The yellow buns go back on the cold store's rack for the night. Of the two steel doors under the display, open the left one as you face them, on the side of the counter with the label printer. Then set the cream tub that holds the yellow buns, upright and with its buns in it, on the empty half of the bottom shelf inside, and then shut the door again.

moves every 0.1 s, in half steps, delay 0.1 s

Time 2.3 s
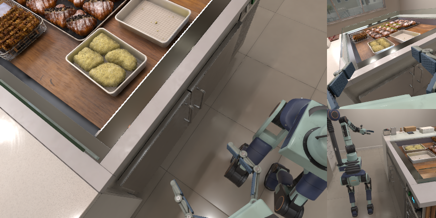C565 R516622277450520584585496552138e613566265

hold
R500494500
R500480500e500482500
R500464500e500464500
R500454500e501456503
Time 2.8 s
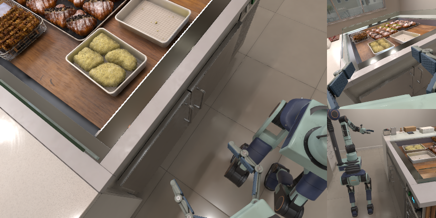C565 R516619277450520584585496552138e613564266

R500450500e502456504
R500456500e502458501
R500460500e500460500
R500468500e498462496
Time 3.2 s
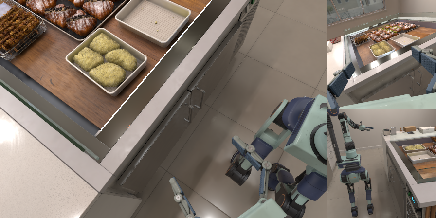C565 R516608277450521584585496552138e613553266

Re497472493
R500498500
hold
hold
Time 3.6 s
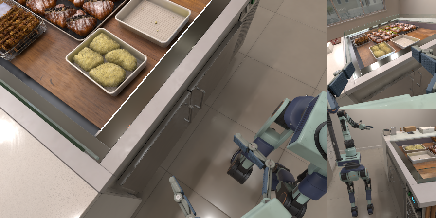C565 R516606277450520584585496552138e613549265

hold
R501512506498500499460
R505528515494500498460
R506550528489500495460
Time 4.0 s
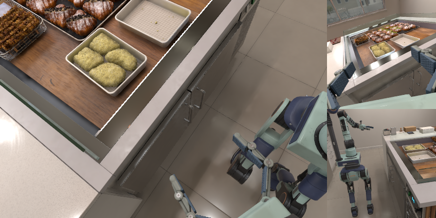C565 R516608278450521584585496552132e613549265

R510570537485500493460
R513588544485498493460
R515594547483498494460
R516598550483500494467
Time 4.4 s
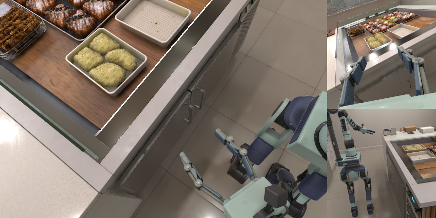C565 R518624286450532581585498553078e612548268

R515598552484500492500
R516600550486500491500
R516596550487500494500
R517596548487500494500
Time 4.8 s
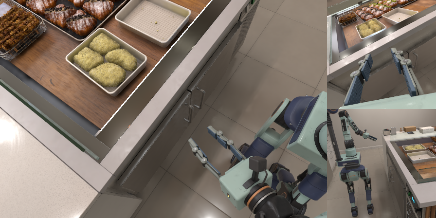C565 R521646298452542577585500553052e609549267

R518598549488500493500
R518598549490500494500
R517598548492500495500
R515594547493500496500
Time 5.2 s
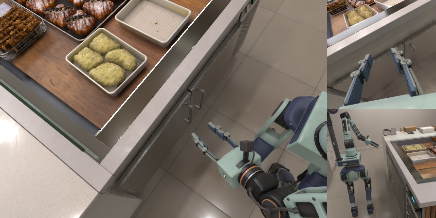C565 R525667309453549573585501553052e601554259

R517594548494502494500
R518596549496502495500
R518598549496502495500
R517594548496502495500
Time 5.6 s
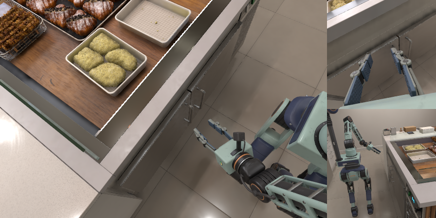C565 R528691321456553573585499552052e584574243

R516594550495504497500
R512594548495504497500
R512596552495504497500
R509592553496502500500
